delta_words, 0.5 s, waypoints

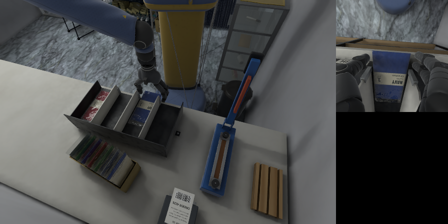R -116 707 567, -2 100 -2, 95 1 -32, 114, tips 0 -69 177, 15 67 178, -15 67 178. Base. Camera 756, -4 84 54, 100 5 0

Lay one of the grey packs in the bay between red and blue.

R right 11 up 8 away 52 tipaway 1 cw 1 tipright 1 open 1t500499500i500500500m500500500 B500500500
